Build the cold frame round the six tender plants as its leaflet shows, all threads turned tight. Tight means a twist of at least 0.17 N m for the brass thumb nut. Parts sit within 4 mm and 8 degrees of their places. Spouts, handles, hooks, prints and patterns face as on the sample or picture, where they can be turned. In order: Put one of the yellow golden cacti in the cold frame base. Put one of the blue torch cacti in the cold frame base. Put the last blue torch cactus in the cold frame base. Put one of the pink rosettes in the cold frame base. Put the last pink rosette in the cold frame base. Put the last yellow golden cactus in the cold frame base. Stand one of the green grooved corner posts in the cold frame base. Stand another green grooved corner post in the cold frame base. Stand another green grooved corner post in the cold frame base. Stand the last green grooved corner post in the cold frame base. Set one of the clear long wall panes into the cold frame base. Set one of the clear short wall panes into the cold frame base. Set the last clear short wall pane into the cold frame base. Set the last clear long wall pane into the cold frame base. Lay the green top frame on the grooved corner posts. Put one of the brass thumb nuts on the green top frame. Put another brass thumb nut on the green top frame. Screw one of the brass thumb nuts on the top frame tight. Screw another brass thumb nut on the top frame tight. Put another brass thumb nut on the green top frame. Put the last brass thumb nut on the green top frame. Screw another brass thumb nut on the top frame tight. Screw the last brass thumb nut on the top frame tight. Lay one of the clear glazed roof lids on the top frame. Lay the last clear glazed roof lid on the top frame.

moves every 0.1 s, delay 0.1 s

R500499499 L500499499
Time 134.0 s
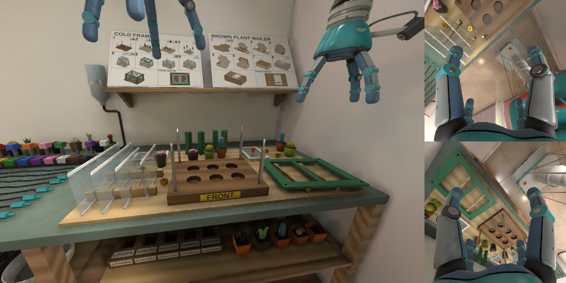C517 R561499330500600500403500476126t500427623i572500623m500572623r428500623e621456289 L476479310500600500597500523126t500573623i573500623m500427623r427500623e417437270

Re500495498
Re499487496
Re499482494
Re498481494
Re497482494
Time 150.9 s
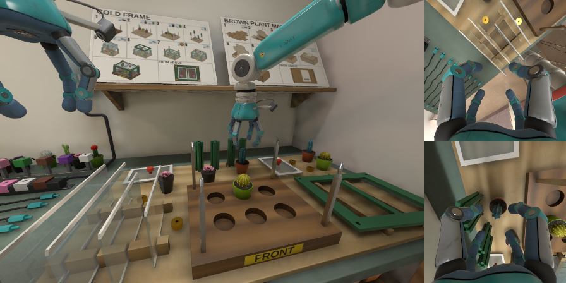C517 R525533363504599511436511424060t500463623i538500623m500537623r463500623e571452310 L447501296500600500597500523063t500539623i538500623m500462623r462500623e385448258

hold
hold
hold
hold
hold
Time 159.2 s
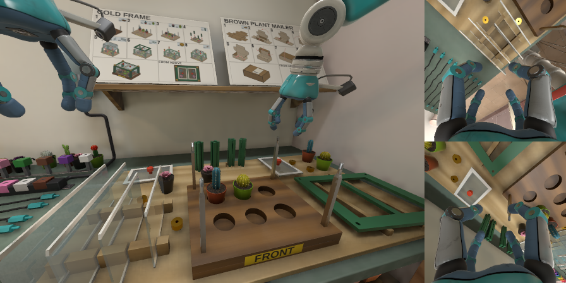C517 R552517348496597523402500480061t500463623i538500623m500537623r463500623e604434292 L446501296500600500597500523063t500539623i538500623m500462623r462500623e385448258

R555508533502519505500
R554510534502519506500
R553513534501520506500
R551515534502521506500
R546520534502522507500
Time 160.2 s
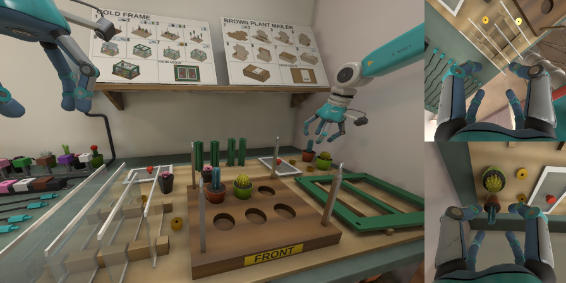C517 R600535382493595531415478549061t500463623i538500623m500537623r463500623e612459298 L446501296500600500597500523063t500539623i538500623m500462623r462500623e385448258

hold
hold
hold
hold
R500506501500500501500
R500514504
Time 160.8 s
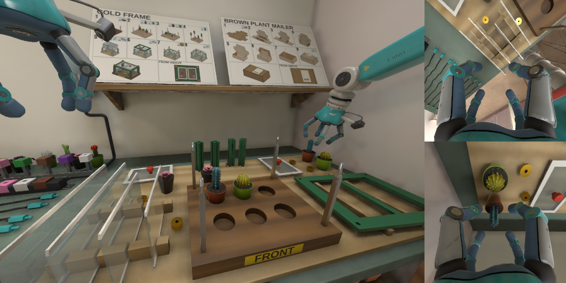C517 R601537383493595531416477550061t500463623i538500623m500537623r463500623e612460298 L446501296500600500597500523063t500539623i538500623m500462623r462500623e385448258

R499520507
R498522508
R499525508
R499524508
R499520507
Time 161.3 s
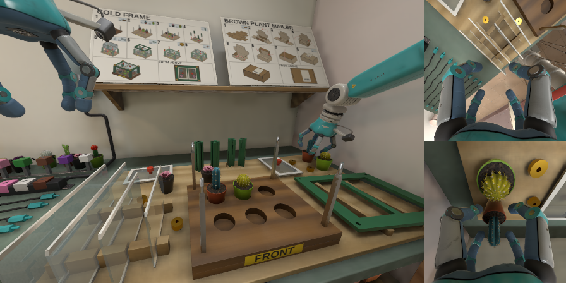C517 R600549387492595531417477550061t500463623i538500623m500537623r463500623e607470303 L446501296500600500597500523063t500539623i538500623m500462623r462500623e385448258

R499514505
R500507502
hold
hold
hold
hold
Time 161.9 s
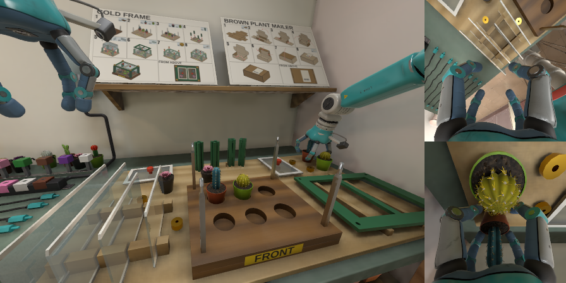C517 R600555389492595531417477550061t500463623i538500623m500537623r463500623e603477305 L446501296500600500597500523063t500539623i538500623m500462623r462500623e385448258

Rt500504500i495500500m500496500r504500500
Rm500495500r505500500
Rt500504500i494500500r505500500
Rt500504500i494500500m500495500r505500500
Rt500504500i494500500m500495500r505500500
Rt500504500i494500500r505500500
Rt500504500i494500500m500496500r505500500
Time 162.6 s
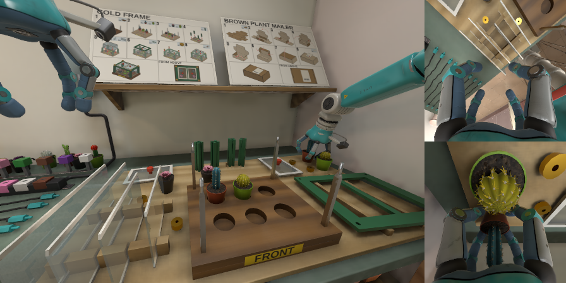C517 R600555389492595531417477550048t500469623i530500623m500531623r469500623e603477305 L446501296500600500597500523063t500539623i538500623m500462623r462500623e385448258

Rt500504500i499500499m500496500r501500499
Rt500501500i497500499m500499500r503500499
Rt500504499i491500497m500494498r508500497
Rt500507497i486500495m500489496r514500496
Rt500509497i485500494m500487495r515500495
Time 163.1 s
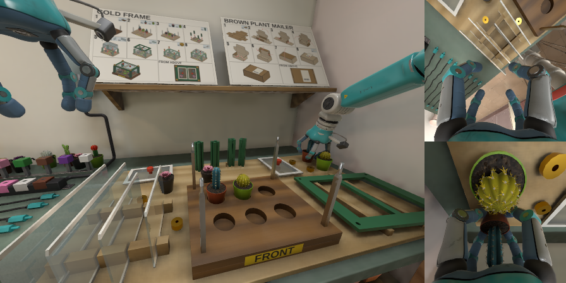C517 R600555389492595531417477550043t500472623i527500623m500528623r472500623e603477305 L446501296500600500597500523063t500539623i538500623m500462623r462500623e385448258

R500497499
R500489497500499500500
R499479494500496499500i486500495
R493471488499487498500
R485465482497477498500
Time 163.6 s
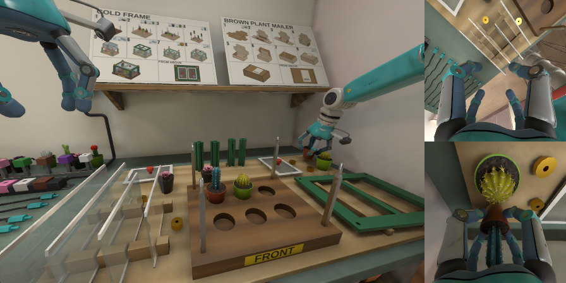C517 R599549388492595531414478546041t500472623i526500623m500527622r472500623e605473304 L446501296500600500597500523063t500539623i538500623m500462623r462500623e385448258

R476461474497472498500
R470459467497471499500
R468462463498470499500e515468482
R467467463499470500500
R464471460499479500500
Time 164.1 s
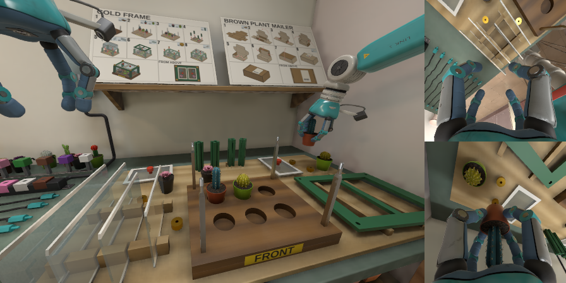C517 R585530372482596519402482497041t500472623i526500623m500527622r472500623e613456296 L446501296500600500597500523063t500539623i538500623m500462623r462500623e385448258

R460473457499489500500
R458475455499493500500
R457478454499494500500
R456481454499495501500
R455484454499494501500
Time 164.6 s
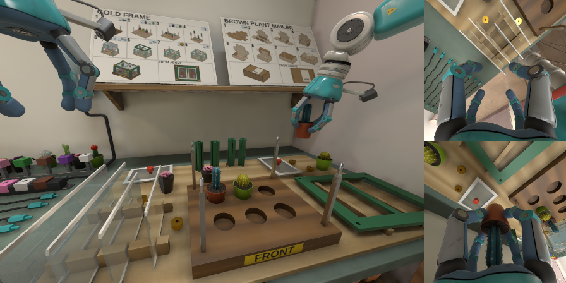C517 R563517348479597515404482478041t500472623i526500623m500527622r472500623e619445287 L446501296500600500597500523063t500539623i538500623m500462623r462500623e385448258

R455493455500492501500
R455504458500490501500e486490507
R460522468500489501500
R467538479500489501500
R477551490499492500500
